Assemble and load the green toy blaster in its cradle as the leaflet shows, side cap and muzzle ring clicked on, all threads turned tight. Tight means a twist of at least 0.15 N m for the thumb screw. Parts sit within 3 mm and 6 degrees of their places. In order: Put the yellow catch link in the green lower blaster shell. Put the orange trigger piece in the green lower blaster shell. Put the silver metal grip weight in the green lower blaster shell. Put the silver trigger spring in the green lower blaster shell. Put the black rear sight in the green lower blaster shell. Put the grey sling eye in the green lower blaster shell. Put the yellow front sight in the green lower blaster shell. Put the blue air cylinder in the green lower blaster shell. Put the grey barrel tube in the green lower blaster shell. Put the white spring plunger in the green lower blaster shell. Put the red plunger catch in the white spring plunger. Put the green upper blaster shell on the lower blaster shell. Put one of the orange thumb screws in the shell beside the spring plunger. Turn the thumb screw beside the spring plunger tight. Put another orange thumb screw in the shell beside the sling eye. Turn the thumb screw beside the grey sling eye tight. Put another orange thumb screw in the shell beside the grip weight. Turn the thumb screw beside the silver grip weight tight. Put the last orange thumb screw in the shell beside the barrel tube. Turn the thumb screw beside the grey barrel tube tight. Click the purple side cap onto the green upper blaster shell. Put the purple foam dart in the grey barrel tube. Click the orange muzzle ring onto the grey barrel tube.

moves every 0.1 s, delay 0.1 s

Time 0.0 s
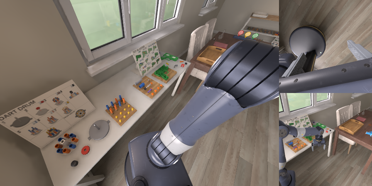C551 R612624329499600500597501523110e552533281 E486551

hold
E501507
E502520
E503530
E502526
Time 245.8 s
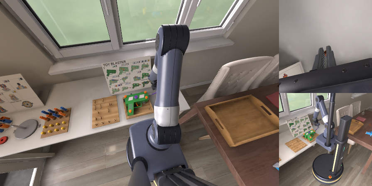C558 R548683360533594507522499402007e531549326 E487558

R498507499498500509500
R498509498497500511500
R498509498497500512500
R498509498497500513500
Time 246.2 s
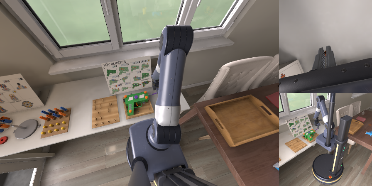C558 R547687360519598503522499402007e535550327 E487558

R497508499497500513500
R497507499497500513500
R498504499498500508500
hold
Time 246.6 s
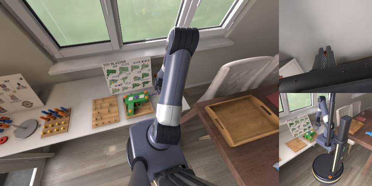C558 R546690359500600499521499402007e542553329 E487558

hold
hold
R491500497
R482500495
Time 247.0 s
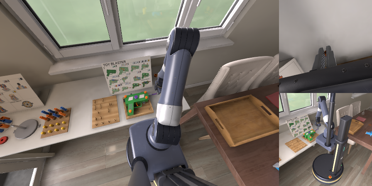C558 R545690359500600499521499402007e542553329 E487558

R480499495
R483499496
R489500497
hold
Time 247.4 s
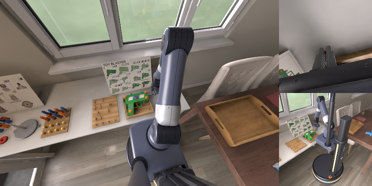C558 R537690357501600499521499402007e537552329 E487558

hold
hold
R500499499500500501513
hold
hold
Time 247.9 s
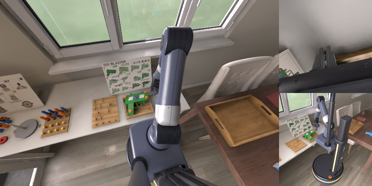C558 R537690357500600499521499402007e536552329 E487558

hold
hold
hold
R505491501
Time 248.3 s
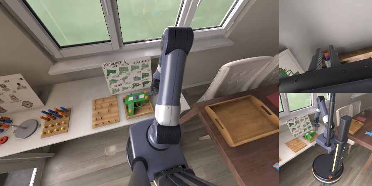C558 R537690357500600499521499402020e536552329 E487558

R509480502500500500530
R508468504501502500500
R505461511501504503500
R507471529500506510500
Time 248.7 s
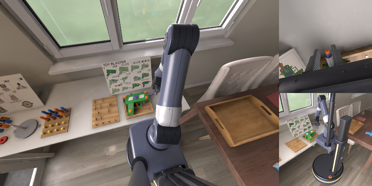C558 R539682358500600499520499402035e538547323 E487558

R511487548500507517500
R514497558501507521500
R514499558501506521500
R514498559501506522500
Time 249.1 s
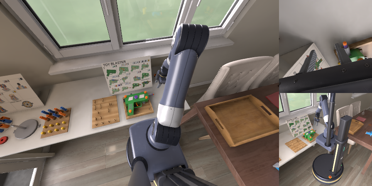C558 R543675376478598501510503401050e546550325 E487558

R514498560500507522500
R514498559500507521500
R514499556500506521500
R513504553499506520500
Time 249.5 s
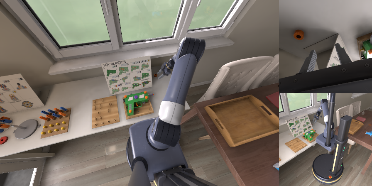C558 R549674402449586504499505400050e559568339 E487558

R510513544498505517500
R506527527499504511500
R502539511499503504500
R500537502
